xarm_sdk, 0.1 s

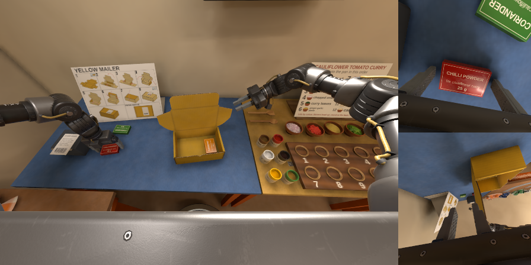R 607 -185 169, -12 86 -50, -99 -13 0, 30. L 456 464 16, 0 0 -100, 17 -99 0, 108. Base. Head 0 54. Camera 123 0 623, 58 0 -81, 0 -100 0
right.set_servo_cartesian([607.1, -185.0, 169.5, 179.7, 60.0, -82.7])
right.set_gripper_position(229)
left.set_servo_cartesian([456.2, 463.6, 15.7, -180.0, 0.0, 9.8])
left.set_gripper_position(838)
base.move(0.0, 0.0, 0.0)
head.move(0.1, 54.5)

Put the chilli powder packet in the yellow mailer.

left.set_servo_cartesian([455.4, 463.9, 15.5, -180.0, 0.0, 9.8])
left.set_gripper_position(583)
